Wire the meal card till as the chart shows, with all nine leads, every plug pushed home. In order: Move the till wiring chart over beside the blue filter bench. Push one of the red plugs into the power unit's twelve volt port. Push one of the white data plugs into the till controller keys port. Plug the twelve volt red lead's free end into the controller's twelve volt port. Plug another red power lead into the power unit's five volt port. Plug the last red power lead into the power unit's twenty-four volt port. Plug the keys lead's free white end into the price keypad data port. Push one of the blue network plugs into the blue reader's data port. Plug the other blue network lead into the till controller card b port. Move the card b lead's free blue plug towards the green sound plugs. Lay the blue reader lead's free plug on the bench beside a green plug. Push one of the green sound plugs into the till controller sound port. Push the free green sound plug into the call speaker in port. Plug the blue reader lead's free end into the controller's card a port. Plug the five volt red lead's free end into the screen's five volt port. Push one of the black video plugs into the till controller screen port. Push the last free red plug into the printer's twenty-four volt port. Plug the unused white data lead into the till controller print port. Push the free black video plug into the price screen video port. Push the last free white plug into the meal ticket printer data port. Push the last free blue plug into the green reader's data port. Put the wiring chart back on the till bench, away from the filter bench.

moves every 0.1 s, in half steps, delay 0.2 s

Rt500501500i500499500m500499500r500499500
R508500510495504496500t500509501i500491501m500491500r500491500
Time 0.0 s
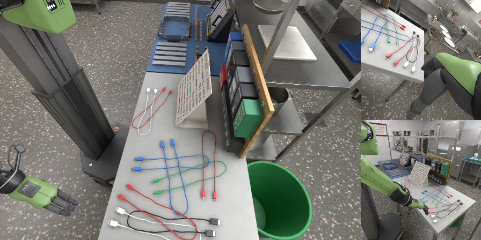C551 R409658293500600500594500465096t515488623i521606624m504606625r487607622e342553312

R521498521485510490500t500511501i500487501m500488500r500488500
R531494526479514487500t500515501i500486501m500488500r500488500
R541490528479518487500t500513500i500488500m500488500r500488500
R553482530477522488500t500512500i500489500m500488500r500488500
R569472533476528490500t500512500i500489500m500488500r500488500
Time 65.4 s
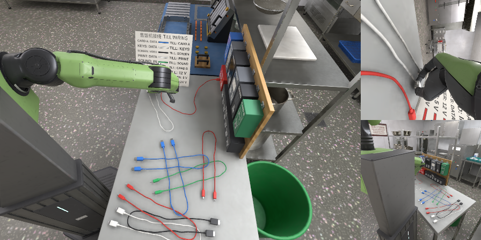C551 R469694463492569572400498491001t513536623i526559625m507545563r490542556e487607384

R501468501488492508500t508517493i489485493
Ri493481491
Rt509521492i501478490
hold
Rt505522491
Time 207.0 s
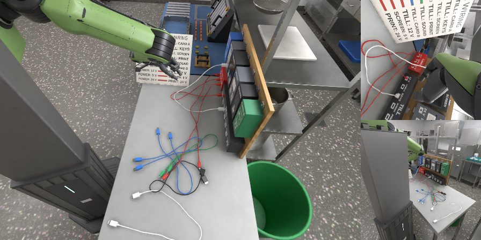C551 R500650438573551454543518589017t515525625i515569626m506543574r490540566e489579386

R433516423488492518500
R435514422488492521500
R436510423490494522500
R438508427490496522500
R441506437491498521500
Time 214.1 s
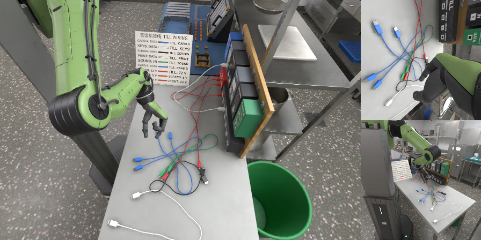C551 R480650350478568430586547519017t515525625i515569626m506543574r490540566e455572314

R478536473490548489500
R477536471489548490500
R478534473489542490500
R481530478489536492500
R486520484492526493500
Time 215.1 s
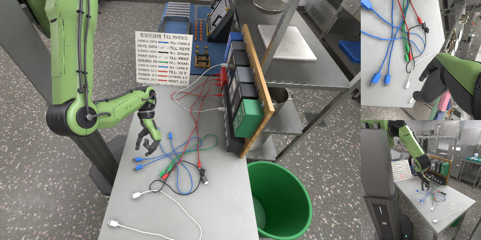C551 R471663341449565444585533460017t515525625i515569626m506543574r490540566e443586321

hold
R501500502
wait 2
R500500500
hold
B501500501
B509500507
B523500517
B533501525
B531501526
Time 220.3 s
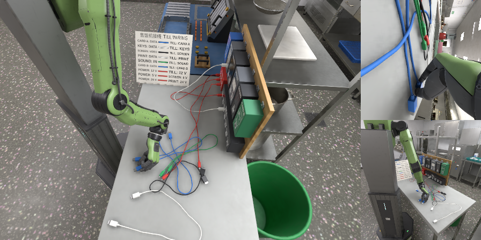C551 R465696338430560462547499412004t514534625i515562627m506543574r490540566e451606355

Rt502512496i503486495m500500497r500500497
Rt502517494i503483493
Rt502519493i503480492m500500497r500500497
R498498501t503525490i505474489m500500497r500500497
R498490501t503525489i505474488m500500497
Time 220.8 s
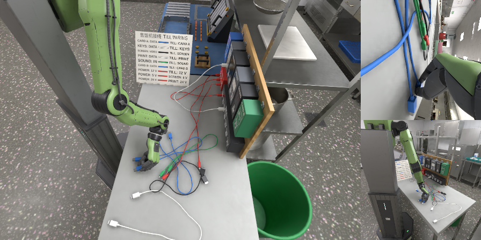C551 R465696337430560462547499412002t514535624i515560626m506544572r490540563e451606355

R498476501498498501500t503523491i505476490m500500497r500500497
R500466500496498500500t502515495i503484494m500500497r500501497
R500462500496498500500t501511497i502487496m500500497
R498462501496496500500m500500497r500501498
R499476503m500500497r500501498
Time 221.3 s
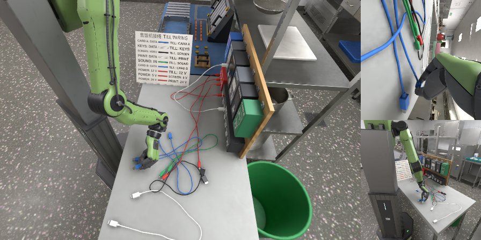C551 R465690337431560459549496413002t514534624i516560626m506544567r490541558e450603351

R500492500t502513496
Rm500501498r500501499
hold
hold
hold
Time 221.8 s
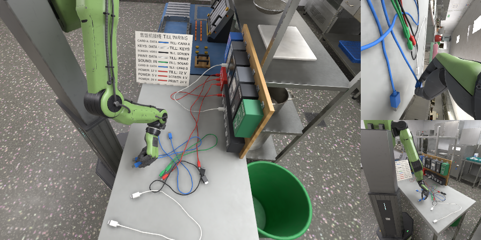C551 R465686337432559458550496413003t514534624i516560626m506545563r490542556e449601349

R498500501
R498502501
hold
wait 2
R510482515505492502500
R520466531512484504500
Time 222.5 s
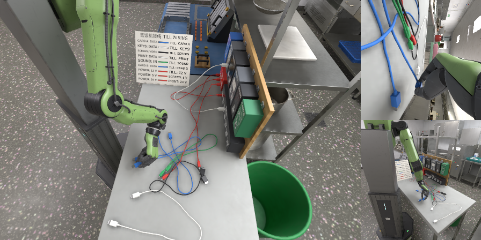C551 R465687337431559458550496413003t514534624i516560626m506545563r490542556e449601349

R526468542519480506500
R530474546522476509500t502516494i503485494r500501500
R531476548521474511500t501513496i502487496
R531478548521472511500
R531478550519472512500
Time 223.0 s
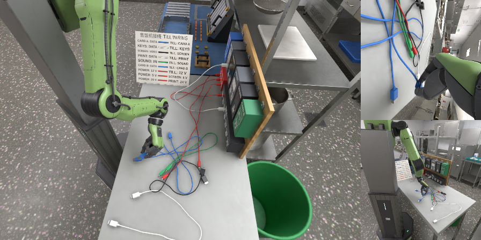C551 R471679347436562455564511424003t514534624i516560626m506545563r490543556e450598345

R532478552519472512500
R535478553519470510500
R538480556519470510500
R539480560518470508500
R540480562517470506500
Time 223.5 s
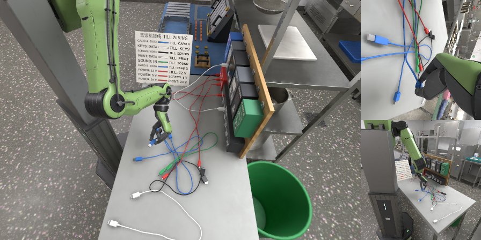C551 R482673362443565450581533451003t514534624i515560626m506545563r490543556e455597344

R541480564517470506500
R541480564517468505500
R540480562517468505500
R540480562516468503500
R540478562516466503500
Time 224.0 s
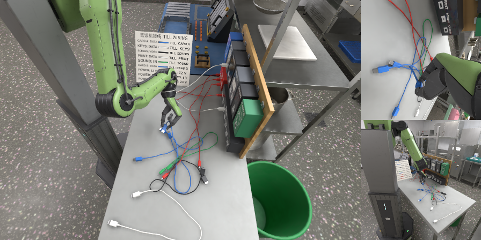C551 R494667379455570445588543482003t514534624i515560626m506545563r490543556e460600348

R537478561513466501500
R537480561513466501500
R537480561513466500500
R536480561513466500500
R536480561510466498500
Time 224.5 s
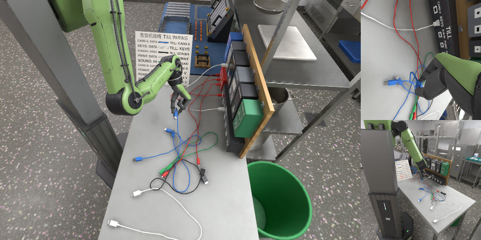C551 R506662396472577443588545517003t514534624i515560626m506545563r490543556e465603353

R536480561510466498500
R536480563511464496500
R535478566511464494500
R536478568511466494500
R537478570510466492500
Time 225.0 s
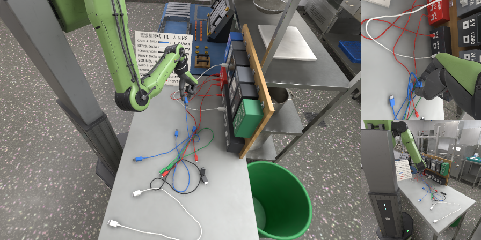C551 R516656413493583445578539549003t514534624i515560626m506545563r490543556e469608362

R535476570510466492500t502514496i503485495
R535474572511468490500
R535474572510468488500
R537474570508466486500t502516494i502482493
R538472567505466485500t503519493i503480492
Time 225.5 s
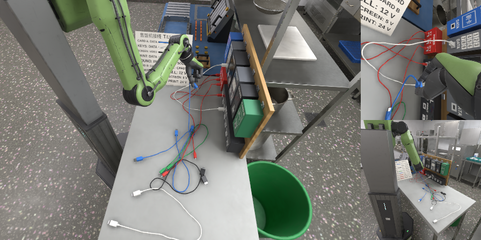C551 R528650433517587454561527574003t514535624i517560626m506545563r490543556e471613373

R537474565505468483500t503521492i503478491
R534474562503468484500t504524490i503476489
R529476562500468483500t505526489i503473488
R526478563500468483500t506526489
R521478567502468482500i501473487
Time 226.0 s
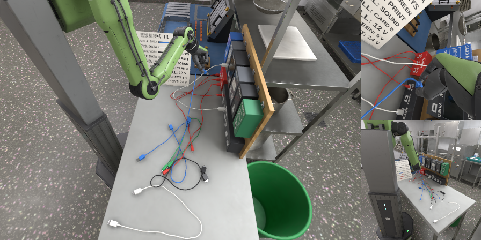C551 R538643451543584466538518591001t512536624i519559626m506545563r490543556e474616385

R517478568504468482500t508525489
R515482569505470479500
R515488569507472478500
R518498570512476476500t509525489
R521508573516480475500
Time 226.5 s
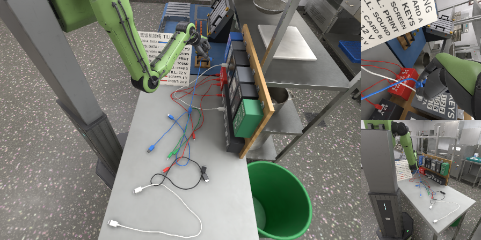C551 R545637470565574484513510599002t512536623i518559626m506545563r490543556e472618397

R525516578516484481500
R527522579517490487500
R539522560512498491500
R546516532
R532508512
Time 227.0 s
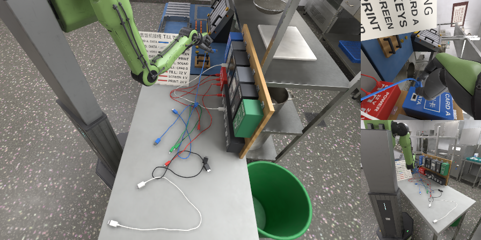C551 R552641489577564501502496600002t514535624i518559626m506545563r490543556e471619407

Rt508523491i502477490
Rt508515495i500485494m500500499r500500499
Rt507512497i500488496
R498500501500500500500t503513496
Ri502489496
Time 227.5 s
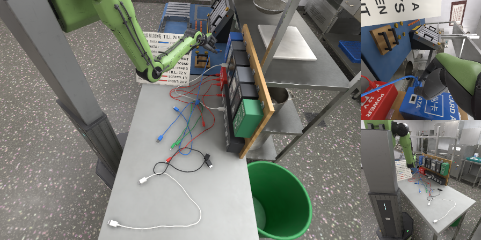C551 R557642491578563501503496600003t518534624i516559626m506545562r490543556e475617411

Rt500514495
hold
R500500500t500513496i502488496m500500501
hold
hold
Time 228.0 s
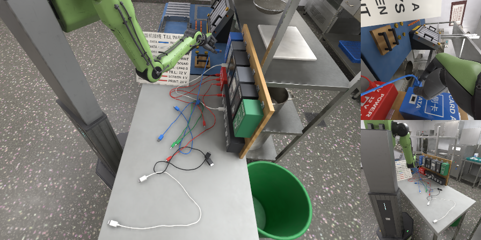C551 R557642491578563501503496600003t518534624i516560626m506545562r490543555e475617411

hold
hold
R490494474501504504500
R479490444503508508500t500513496
R473486422503512509500
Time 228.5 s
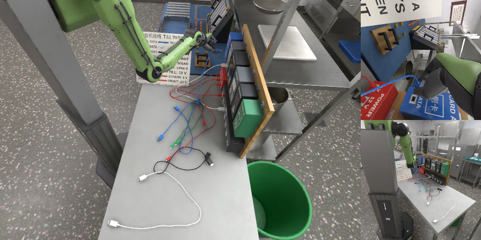C551 R557642489577564500504495600003t517534624i516560626m506545563r490543555e475618409

R475484409503514509500t500515495i502484495
R478486406502514510500t500514495i502486495
R480486405501514508500t500516495i503483494
R482484406499514509500t501519493i504480492
R484484406497514510500t501521492i504478491
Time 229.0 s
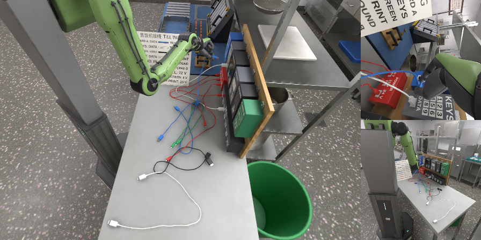C551 R550639465571570493516494598003t516535624i516560626m506545563r490543555e473616385

R487484407496514508500t502524490i504475489
R487482413496512508500t503526489i502473488
R488484428496510506500
R492488443496510506500t505526489
R494494468t505523491i505476490
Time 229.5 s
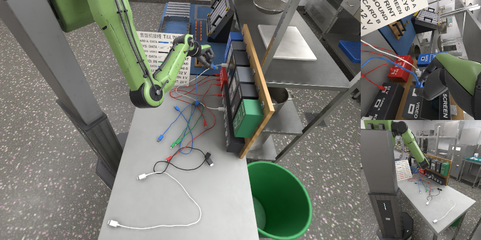C551 R545635443564575484527497596002t514535624i516560626m506545563r490543555e480605362

Rt504515495i503484494m500500499
Rt503511497i502487496
hold
Rt501512496
Rt501513496 B500500505
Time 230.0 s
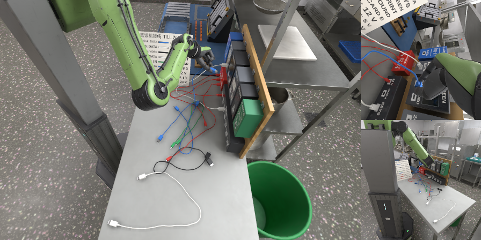C551 R544634437562576481530499595003t516534624i515560626m506545562r490543555e485596353

B500500517
B500500534
R499500504 B500500549
B500500560
R499500504 B500500566
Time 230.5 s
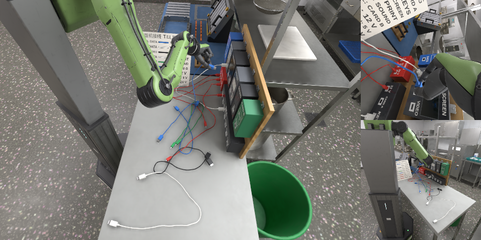C551 R542634449564576487522499598003t516534624i515560626m506545562r490543555e490597361

B500500568
B500500564
R498500498500500500500 B500500556
Rt500513496m500500501 B500500544
R500500498 B500500529
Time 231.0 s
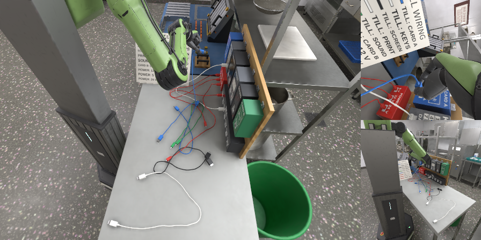C551 R530634481565576502497500600003t515534624i515560626m506545562r490543555e501597382

B500500512
R502498496
hold
hold
R498500502
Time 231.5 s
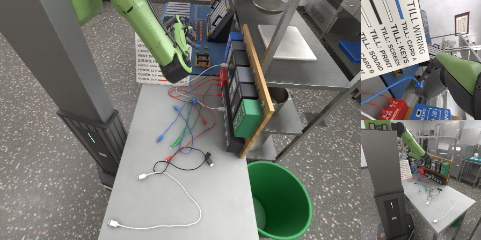C551 R527634486565576505492500600003t514534624i515560626m507545563r490543555e503596387

hold
hold
hold
R526506505500502496500
R554514512500502492500
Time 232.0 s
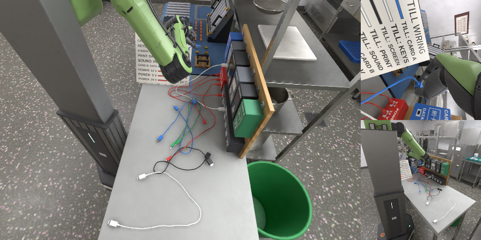C551 R527634487565576505492500600003t514534624i515560626m507545563r490543555e503596387

R571522518500502492500
R579528520500502490500
R581526519500502490500
R580524514500502490500t503515495i503484494
R570516508502502492500t503518494i503482493
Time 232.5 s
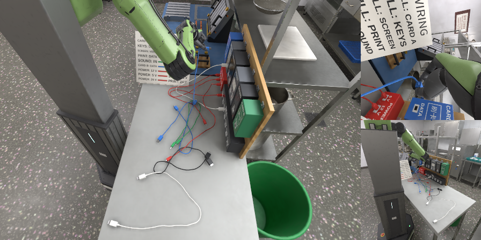C551 R546640490571571504494500600003t514534624i515560626m507545563r490543555e507596392

R556510502502502494500t503521492i504479491
R532504501t503519493i503482493
Rt502513496i502488496
hold
R500498500i501488496
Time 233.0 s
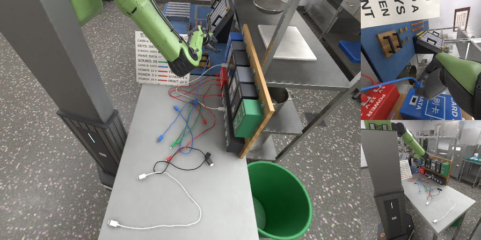C551 R558643491574567504495500600003t514534624i517559626m507545563r490543555e509595395

R500496500500502500500t503513496
R494478502504506504500
R488458506506510506500
R484450504508512506500
R484454504508512506500
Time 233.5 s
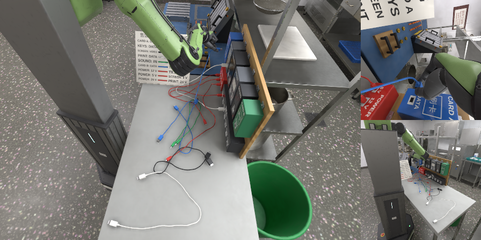C551 R557639492573569503499498600003t514534624i516560626m507545563r490543555e510594395

R490472502t503514495i502486495
Rt503517494i503484494
Rt503520493i503481493
Rt504523491i504479491
Rt504525490i504477490
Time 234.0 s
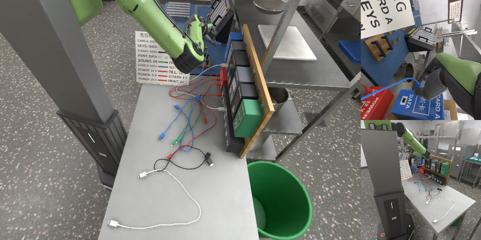C551 R555632492571571501505494600003t514534624i516559626m507545563r490543555e513591395

Rt505527488i504474488
R500502502
R500512502e498514502
R500526500t506526489e500528500
R500542500e498540500
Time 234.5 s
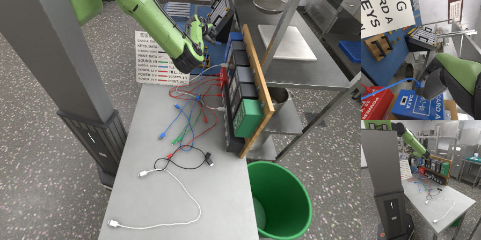C551 R555633492571571501505494600002t513535624i516559625m507545563r490543555e513592395

R500550500e496546502
R498550500e496548502
R498542500t506523491i504478491e500544500
R498528500t505515495i502486495m500500499e506534498
Rt504513496i502489496
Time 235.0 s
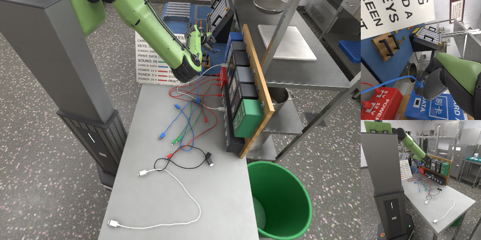C551 R555645492571571501505494600002t514535624i516559626m507545563r490543555e512604395

hold
Rt501513496i502488496
hold
hold
R492484500502506502500
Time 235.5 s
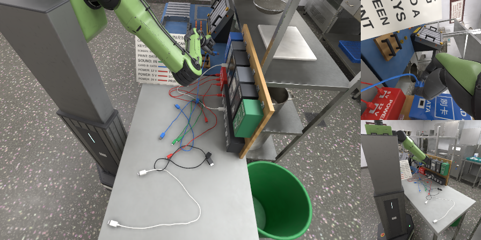C551 R555647492571571501505494600003t516534624i516560626m507545562r490543555e513606395

R488468500504512504500
R508476498504510502500
R530492497504506498500
R526500497
R512500500
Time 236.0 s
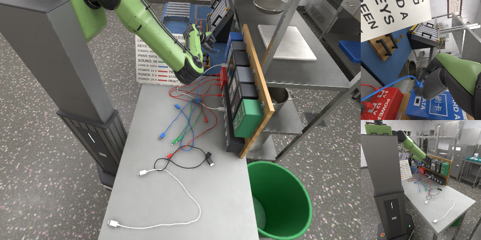C551 R557642492570572498512491599003t516534624i516560626m507545562r490543555e516603395

hold
hold
hold
hold
R508516492494496496500
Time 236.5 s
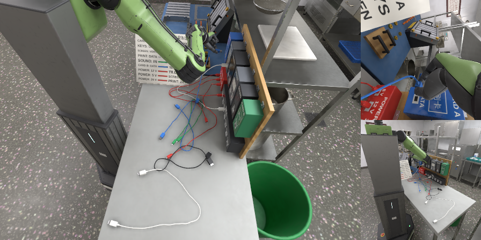C551 R558642492570571498512491599003t516534624i516560626m507545562r490543555e516603395

R516530487488490494500
R518528487
R516518493t500513496i502487496m500500501
R512508496
R508504498500500498500
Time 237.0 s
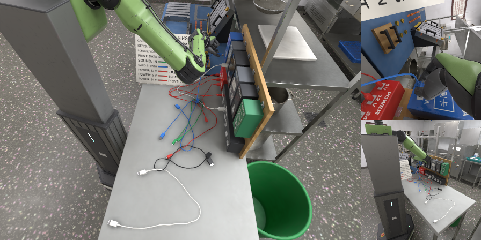C551 R562648489572569498507496600003t515534624i516560626m507545562r490543555e516603394

R506500500
R506500500
R508500500
R508500498
hold
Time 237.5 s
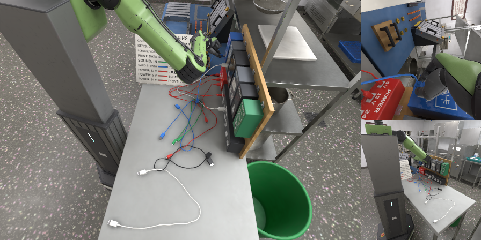C551 R564648489573569498507496600003t514535624i516560626m507545563r490543555e516603394

hold
Rt502515495i503484495
Rt502514495i502485495
Rt502518494i502482493
R498500500t501515495i501484495
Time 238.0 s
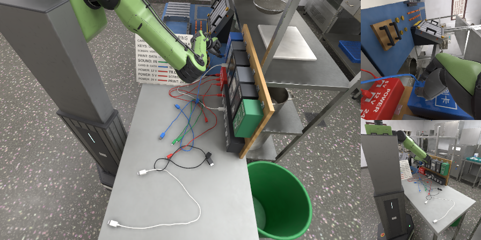C551 R564648489573568498507495600003t515535624i517560626m507545563r490543555e516602394

R494500500t502518494i503482494
R492502500t502516494i503484494
R492500502t502512496i502487495
hold
R498500502i502487496
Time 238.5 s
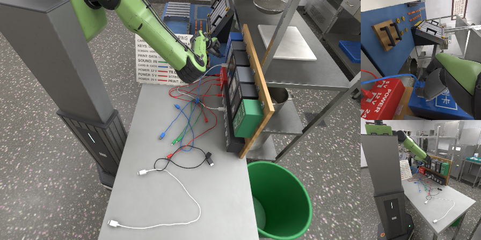C551 R563648489573569498507496600003t514535624i516560626m507545563r490543555e516603394

hold
hold
hold
hold
R498500502
R500500502
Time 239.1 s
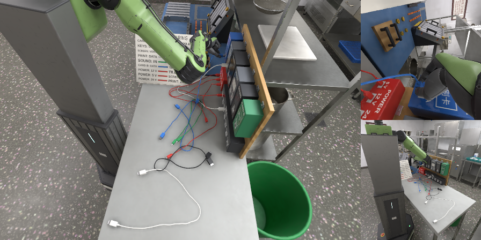C551 R563648489573569498507496600003t514535624i516560626m507545563r490543555e516603394

R504498500
R506498500
R508500500
R510500500t502514496i502486495
Rt501517494i502483494
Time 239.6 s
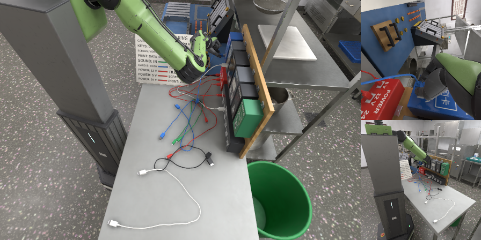C551 R564648489573569498507495600003t515534624i516560626m507545563r490543555e516603395

R508502498t501519493i503481493
Rt501522491i504479491
Rt501525490i504476490
Rt501527488i504474488
R502502500t502526489
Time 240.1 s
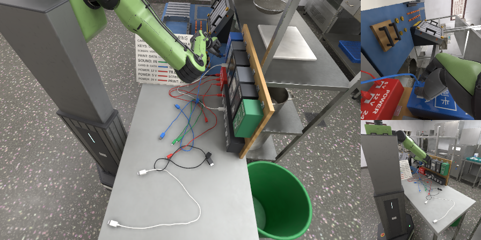C551 R564648489573568498507495600003t516535624i517559626m507545563r490543555e516603395

R496502502
R492500502t505525489
R492500502t506523491i502477490
R494498500t506515495i500484494m500500499
Rt506512497i501488496
